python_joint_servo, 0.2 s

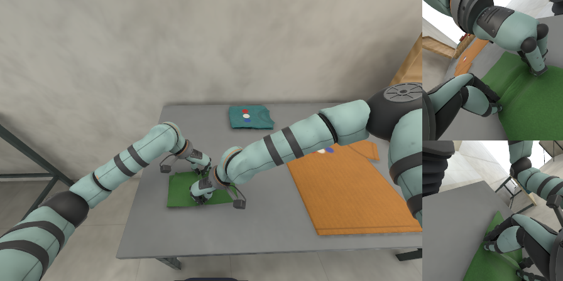R joints 107 40 -110 113 87 -20 13, 389 30 15, -1 0 -100, 0 100 0, 0, tips 11 32 105, 19 42 106, 3 43 106. L joints 55 33 -39 95 100 -89 -7, 491 34 16, -1 0 -100, -5 100 0, 2, tips 11 -28 105, 17 -43 106, 4 -43 105. Torso joints 189. Base. Head 0 35. Camera 182 0 508, 69 0 -72, 0 -100 0
right.servo_j([1.861, 0.702, -1.924, 1.971, 1.521, -0.356, 0.219])
right.gripper.move(0.000)
right.move_thumb(0.011, 0.032, 0.105)
right.move_index(0.019, 0.042, 0.106)
right.move_middle(0.003, 0.043, 0.106)
left.servo_j([0.966, 0.568, -0.679, 1.660, 1.749, -1.559, -0.121])
left.gripper.move(0.002)
left.move_thumb(0.011, -0.028, 0.105)
left.move_index(0.017, -0.043, 0.106)
left.move_middle(0.004, -0.043, 0.105)
torso.move(0.189)
base.move(0.000, 0.000, 0.000)
head.move(0.001, 0.612)

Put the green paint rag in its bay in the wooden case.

right.servo_j([1.878, 0.711, -1.921, 1.983, 1.544, -0.360, 0.213])
right.move_thumb(0.014, 0.048, 0.100)
right.move_index(0.017, 0.034, 0.102)
right.move_middle(0.004, 0.037, 0.103)
left.servo_j([0.976, 0.577, -0.678, 1.674, 1.762, -1.566, -0.104])
left.gripper.move(0.000)
left.move_thumb(0.013, -0.043, 0.100)
left.move_index(0.017, -0.034, 0.102)
left.move_middle(0.004, -0.040, 0.104)
base.move(0.000, 0.000, 0.001)
head.move(0.003, 0.612)
